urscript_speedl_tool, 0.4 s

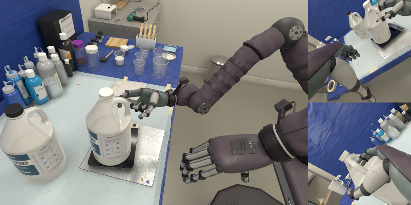R -40 446 451, -61 -2 -79, -79 2 61, 75, tips 15 -3 140, 24 87 141, 6 87 140, -9 32 70, -23 32 62. L 177 405 218, 0 100 0, 98 0 -18, 114, tips 15 24 137, 21 -109 141, 4 -109 141, -13 -110 136, -28 -111 118. Camera 713, 5 67 74, 100 -8 0

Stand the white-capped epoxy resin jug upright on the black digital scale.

speedl(in_tool([0.004, 0.005, -0.095, 0.00, 0.00, 0.00]), a=5) # right
rq_move(53) # right
set_thumb([0.000, -0.013, 0.000]) # right
set_index([0.000, 0.013, 0.000]) # right
set_middle([0.000, 0.013, 0.000]) # right
set_ring([0.000, 0.000, 0.000]) # right
set_little([0.000, 0.000, 0.000]) # right
speedl(in_tool([0.000, 0.000, 0.000, 0.00, 0.00, 0.00]), a=5) # left
rq_move(0) # left
set_thumb([0.000, 0.000, 0.000]) # left
set_index([0.000, 0.000, 0.000]) # left
set_middle([0.000, 0.000, 0.000]) # left
set_ring([0.000, 0.000, 0.000]) # left
set_little([0.000, 0.000, 0.000]) # left
